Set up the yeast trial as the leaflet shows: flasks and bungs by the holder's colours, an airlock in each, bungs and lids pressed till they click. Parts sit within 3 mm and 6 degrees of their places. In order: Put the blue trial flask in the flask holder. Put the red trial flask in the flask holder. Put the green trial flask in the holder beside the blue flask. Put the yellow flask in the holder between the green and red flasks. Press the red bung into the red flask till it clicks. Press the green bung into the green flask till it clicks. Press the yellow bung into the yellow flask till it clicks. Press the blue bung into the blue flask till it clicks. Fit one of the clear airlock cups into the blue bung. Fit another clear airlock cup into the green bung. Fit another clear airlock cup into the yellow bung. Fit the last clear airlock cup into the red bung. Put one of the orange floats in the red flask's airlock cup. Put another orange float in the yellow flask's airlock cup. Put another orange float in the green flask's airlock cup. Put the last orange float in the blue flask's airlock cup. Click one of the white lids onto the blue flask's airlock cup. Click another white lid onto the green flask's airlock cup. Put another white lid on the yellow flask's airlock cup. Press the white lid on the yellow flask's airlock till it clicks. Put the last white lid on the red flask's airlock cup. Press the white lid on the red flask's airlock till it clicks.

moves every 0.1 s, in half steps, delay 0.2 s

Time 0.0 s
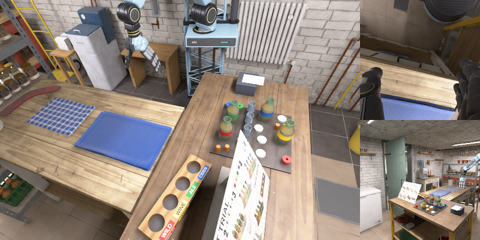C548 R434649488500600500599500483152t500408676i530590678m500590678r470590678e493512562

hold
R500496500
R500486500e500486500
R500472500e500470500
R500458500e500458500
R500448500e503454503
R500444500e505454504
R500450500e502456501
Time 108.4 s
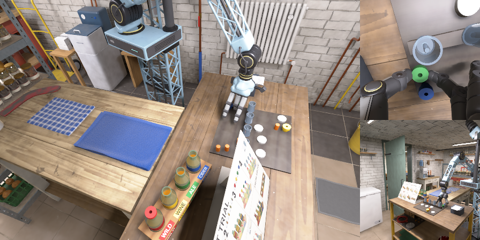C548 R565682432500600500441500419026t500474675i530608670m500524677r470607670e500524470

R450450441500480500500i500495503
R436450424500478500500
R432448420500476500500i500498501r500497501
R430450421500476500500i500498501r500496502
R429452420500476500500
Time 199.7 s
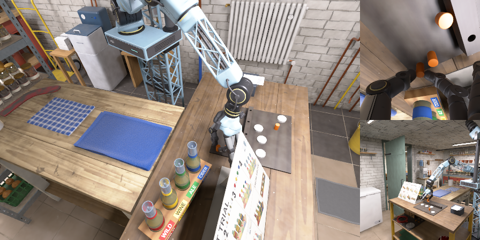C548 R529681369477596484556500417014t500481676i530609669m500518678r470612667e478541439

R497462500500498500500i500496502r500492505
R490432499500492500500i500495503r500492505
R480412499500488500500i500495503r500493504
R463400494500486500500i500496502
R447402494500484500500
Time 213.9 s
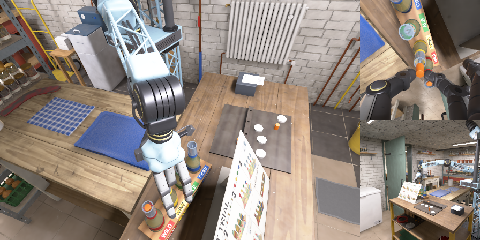C548 R476631310488599492554499416014t500480676i530595676m500517678r470607671e443547423

R499516502
R497516500
R500518500
R499512502
hold
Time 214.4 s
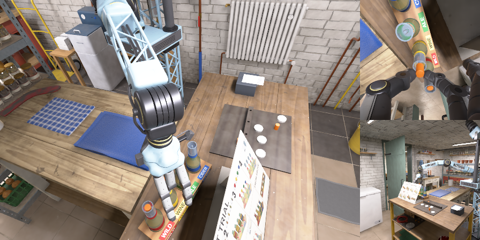C548 R476636310488599491554498416014t500480676i530595676m500517678r470607671e442548422

R499498502
hold
Rt500505498m500492497r500501499
Rt500502499m500497499r500501500
Rt500499500m500501500
Rr500501499
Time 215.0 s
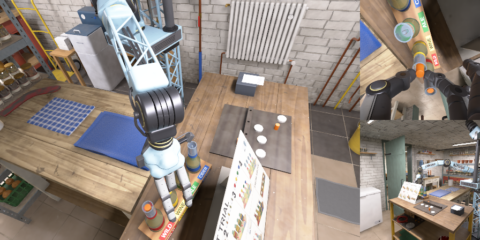C548 R476637310488599491554498416014t500480676i530595676m500517678r470606672e442548422

Rt500499500m500501500
Rt500499500r500498501
Rt500496500m500503500
Rt500495500i500510495m500504500r500506496
Rt500496500i500516491r500513491
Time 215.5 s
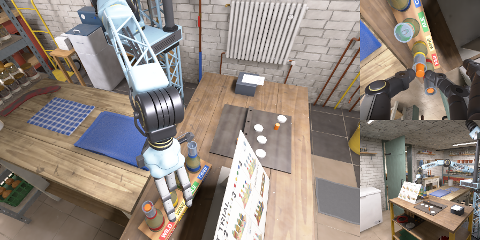C548 R476637310488599491554498416018t500478676i530595676m500520679r470605672e442548422

Rt500498500i500517490r500515489
Ri500515490r500513490
Ri500512492m500500499r500508493
Ri500509493r500505496
Ri500507494r500502498
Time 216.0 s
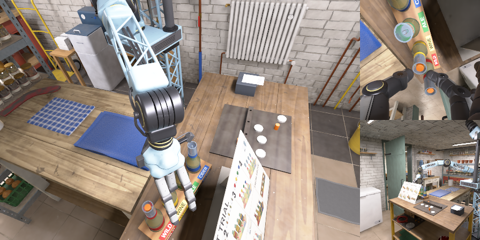C548 R476637310488599491554498416025t500474676i530617663m500523679r470623659e442548422

Ri500505496r500504496
R500498503t500499499m500502500r500503497
R509490511t500496499m500505500r500503497
R522482524t500496500m500504500r500504496e498474509
R543476548
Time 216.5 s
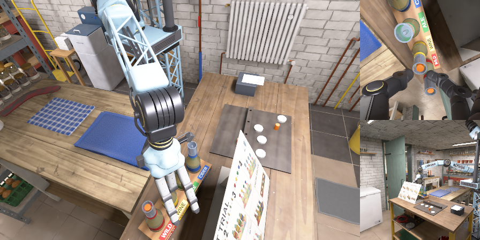C548 R477637310488599491554499416028t500474676i530625657m500525678r470622660e442547423

R556478570500506500500
R566476586503518497500
R569476591504530495500
R565478593504536495500
R564482595504538495500
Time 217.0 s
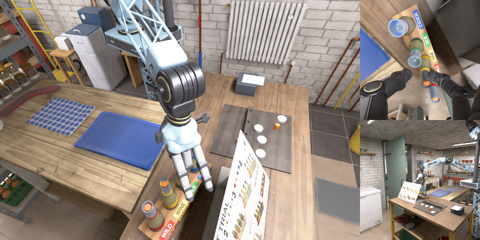C548 R491631328489599493544498410033t500471676i530625657m500527678r470622659e445531431

R562488596504538493500
R564494597504538493500
R564504595504536493500
R568514590502536494500
R568532583502538494500
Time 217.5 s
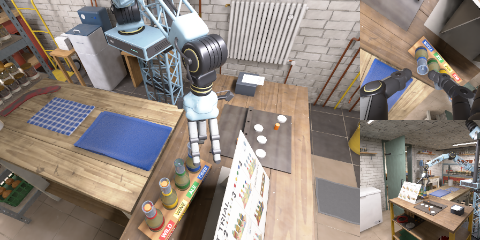C548 R508629353493600498511498401033t500471676i530625657m500527678r470622660e451517442

R573544574502538494500e534496516
R574560561501536493500
R574570548501536493500
R574578540500530494500
R575582530498522496500
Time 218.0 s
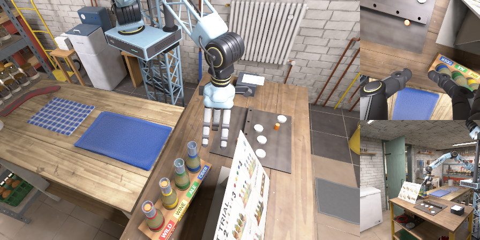C548 R527642371498600500477500403033t500471676i530625657m500527678r470622660e461516446

R575584523
R573586516
R569584512
R563578510498500499500
R547560506
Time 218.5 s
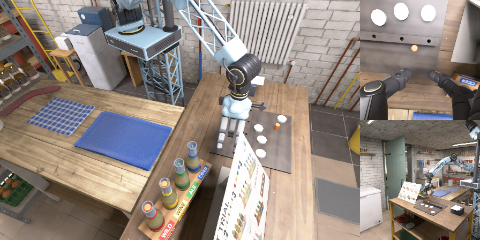C548 R546664376499600500467500405033t500471676i530625657m500527678r470622660e476532444

R527540502
R510518501
R500506500
hold
hold
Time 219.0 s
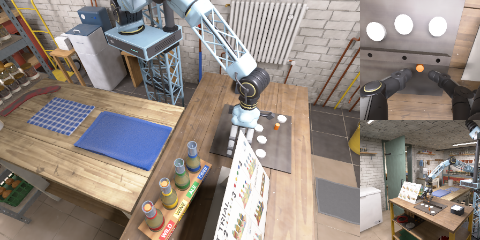C548 R553674377499600500467500405033t500471676i530625657m500527678r470622660e483540443

R500498500
R500502500
R499512502
R499526502
R499534502
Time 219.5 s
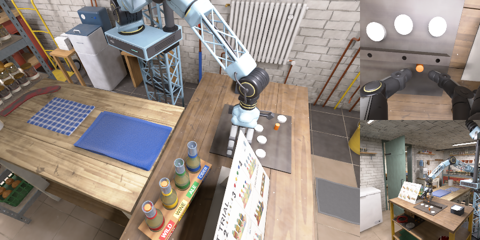C548 R553675377500600500467500405033t500471676i530625657m500527678r470622660e483540442

R499532502
R499518502
hold
hold
Rt500504500m500497500r500503497
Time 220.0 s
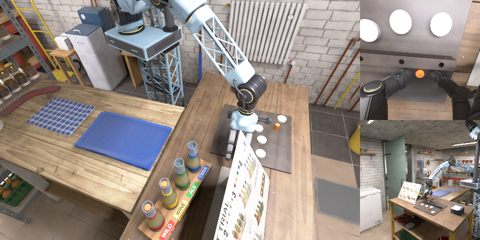C548 R553681377500600500467500405033t500471676i530625657m500527678r470622660e484544441

Rt500507500m500493500
Rt500510500m500490500
Rt500502500m500498500r500503497
Rt500505498i500497503m500494498r500501499
Rt500502500i500500499m500498500r500504497
Rt500505500i500500499m500496500
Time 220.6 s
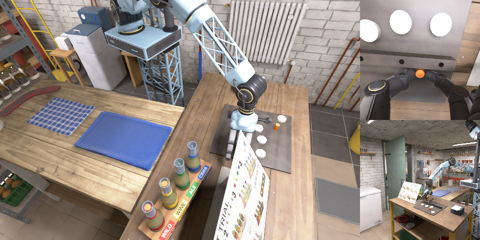C548 R553681377500600500467500405019t500478676i530624657m500520678r470620661e484544441

Rt500499500i500501499m500501500
Rt500502499i500498502m500496498r500499500
Ri500495504m500495498r500493505
Rt500504499i500493506m500494498r500493506
Ri500492506r500492506
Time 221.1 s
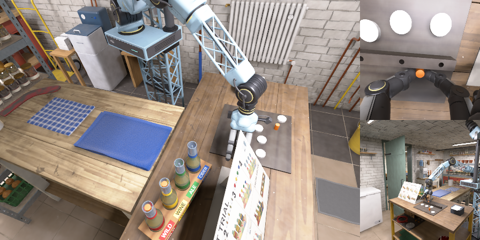C548 R553681377500600500467500405015t500479675i530622659m500518677r470621660e484544441

Rt500504499i500492506r500492506
Ri500492506m500495499r500492506
Ri500492505r500492505
R499490502i500492505m500494499r500492505
R494474500t500504499i500492505m500493498r500493504
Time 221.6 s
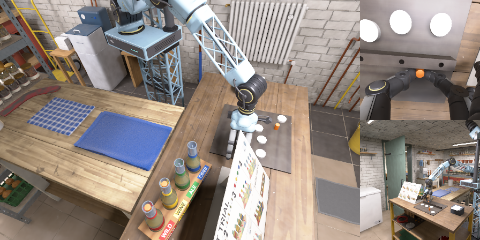C548 R553681377500600500467500405015t500480675i530611668m500518677r470610668e484544441

R483450498t500505499i500493504r500493504
R466426497i500493504r500494503
R450412494t500505498m500492497r500495503
R443404493t500505498i500496502r500496502e445432508
R438406489i500496502r500496502
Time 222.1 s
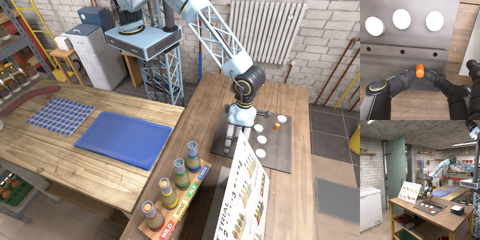C548 R547667376500600499467499405014t500480676i530600674m500518678r470600674e478533444

R436408482
R432412478503496500500t500505498i500497501r500497501
R429414473503490500500
R424424463502482501500
R424432453502474501500
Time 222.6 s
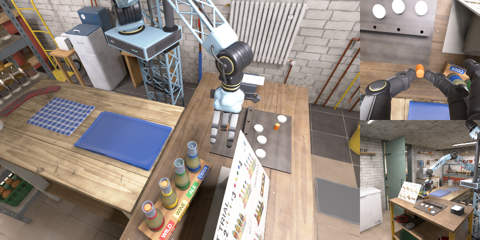C548 R530643371501600499470500404014t500480675i530595676m500518678r470595676e462517447

R422444443502470501500
R420456434502468501500
R422466428502468501500
R425476422500468500500
R427484416500466500500
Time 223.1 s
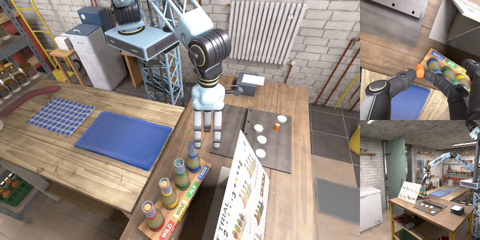C548 R510630356500600500496500400014t500480675i530595676m500518678r470595676e448515443

R427490413500466500500
R433496413500470500500
R439500418500472500500
R451504431500476500500
R465510454499484502500
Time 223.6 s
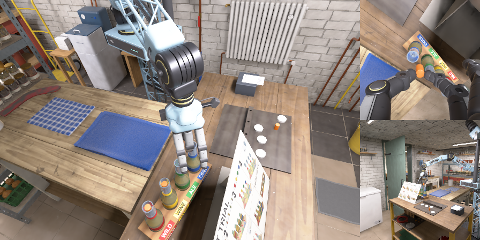C548 R493627334500600500525500403014t500480675i530595676m500518678r470595676e440527432

R483510477497490500500
R495504493
hold
hold
hold
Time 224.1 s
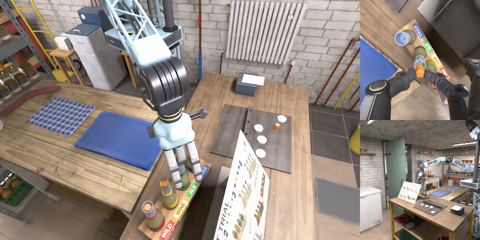C548 R488629327500600500534500406014t500480675i530595676m500518678r470595676e438533429

R499510502
R496518502497500497500
R496522499
R496516499
R499516502
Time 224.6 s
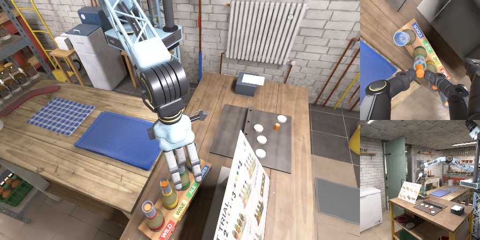C548 R487632327501600499533498406014t500480675i530595676m500518678r470595676e437532429

R499518502
R499518502
R499518502
R500512500
hold
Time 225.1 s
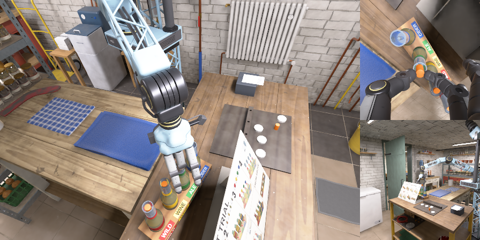C548 R487637327501600499533498406014t500480675i530595676m500518678r470595676e437534428

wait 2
Rt500502499m500495498
Rt500501500m500499500
Rt500499500m500501500
Rm500501500
Rt500499500m500501500
Rt500498500m500501500
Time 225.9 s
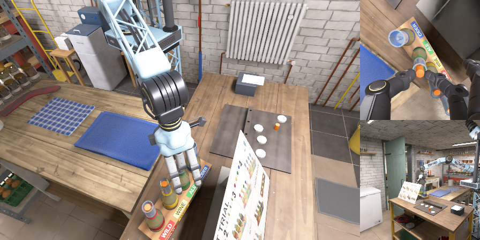C548 R487637327501600498533498406016t500479676i530595676m500519678r470595676e437534428

Rt500496500m500503500
Rt500497500
Ri500512494r500512494
Rt500499500i500517491r500520489
Rt500499500i500517490m500501500r500520488
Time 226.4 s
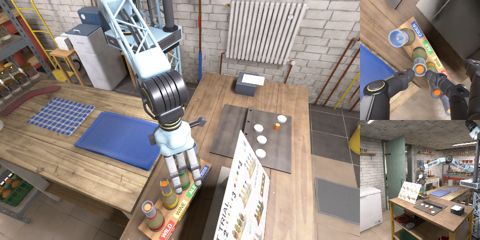C548 R487637327501600498533498406022t500476676i530595676m500522678r470595676e437534428

Ri500516489r500517488
Ri500513490r500512491
Ri500510492r500509493
Ri500506495
R501496508t500497500i500504497m500503500
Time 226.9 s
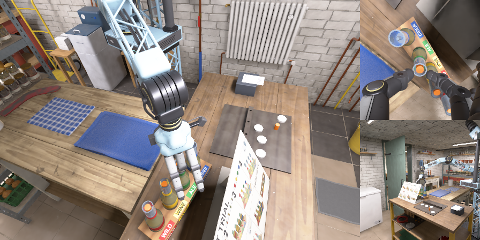C548 R487637327501600498533498406024t500475676i530620661m500523678r470622660e437534428

R504488520t500495500m500505500r500501499
R510480543500494500500
R518478571500484500500e481438534
R527484592500476500500m500501500
R533488603500472500500
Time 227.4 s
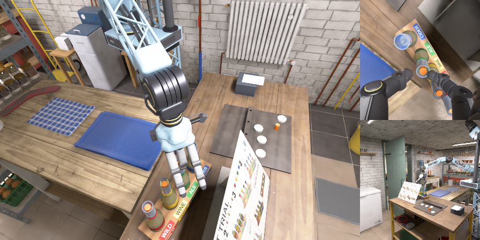C548 R489635333501600498536498407033t500471676i530625657m500527678r470624657e436526432

R542492605500470500500
R547496601502470501500
R554502597503470500500
R562510590503470500500
R568518583503470500500
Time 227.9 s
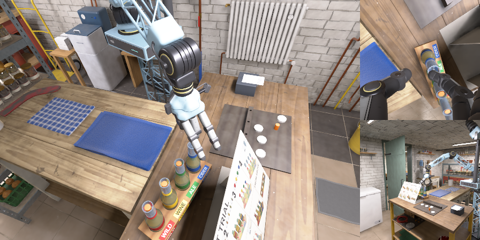C548 R499633359501600498559497419034t500470676i530625657m500528678r470625657e435511443

R576524574502468501500
R585530560502470501500
R592536550502470501500
R595538540501470498500
R597540531500470500500e551546478
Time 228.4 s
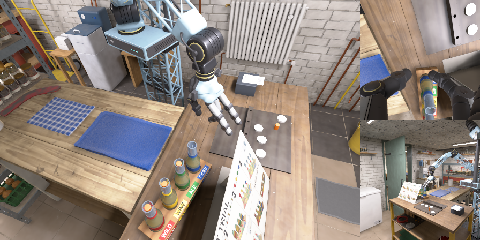C548 R519639378501600499579499438034t500470676i530625657m500528678r470625657e445511445

R598542524500470500500e555554476
R599544520500470500500
R599544517500470500500
R600542515498470499500
R602542514498470499500
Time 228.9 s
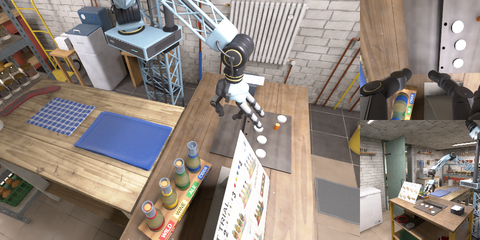C548 R544650385500600500592500462034t500470676i530625657m500528678r470625657e461526439

R602540514498470499500
R602540514498468499500
R602540514498468499500
R603540515498470499500
R602538517498470499500
